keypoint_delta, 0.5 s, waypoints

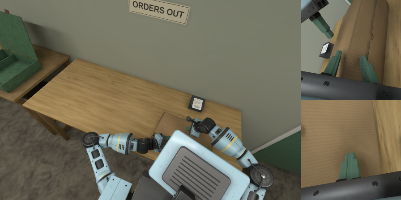R 317 904 447, -22 92 34, 35 -25 90, 0. L 189 929 373, 86 38 33, -18 84 -50, 42. Base. Camera 1071, 5 79 61, 100 -6 0

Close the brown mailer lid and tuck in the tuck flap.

R486486436498503484498506485 L500500500 B500500500
